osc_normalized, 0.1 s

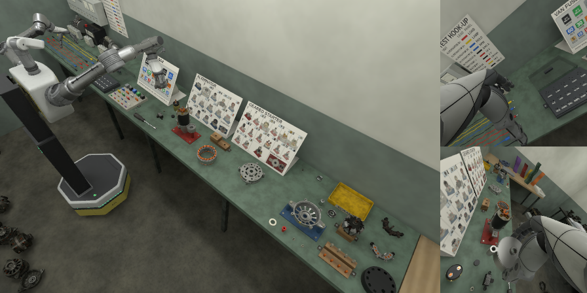R 602 -455 301, -1 1 -100, -42 -91 0, 71, tips 11 6 134, 26 92 135, 7 93 135, -11 46 60. L 432 455 306, 0 0 -100, -100 0 0, 104, tips 9 10 133, 25 -112 135, 6 -113 135, -11 -113 131. Base. Camera -175 -1654 1254, 49 43 -76, 67 -74 2

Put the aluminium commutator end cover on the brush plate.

[-0.001, 0.004, 0.002, 0.000, 0.000, 0.000, -0.08, 0.000, 0.000, 0.000, 0.000, 0.000, 0.000, 0.000, 0.000, 0.000, 0.000, 0.000, 0.000, -0.001, 0.004, -0.001, 0.000, 0.000, 0.000, -1.00, 0.000, 0.000, 0.000, 0.000, 0.000, 0.000, 0.000, 0.000, 0.000, 0.000, 0.000, 0.000, -0.016, -0.177, 0.000]
